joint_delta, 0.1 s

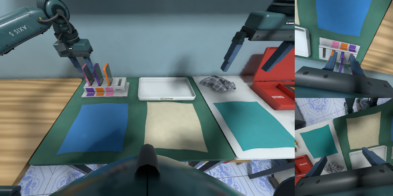R joints -18 134 35 105 -47 88 -145, 390 -281 289, 0 0 -100, 0 100 0, 110. L joints 98 46 -82 83 -89 100 -142, 539 273 192, 10 -1 -99, -1 100 -1, 41. Torso joints 310. Base. Head 0 45. Camera 111 0 441, 71 0 -71, 0 -100 0

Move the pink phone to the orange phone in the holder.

L499526500454478490430495 B500500500
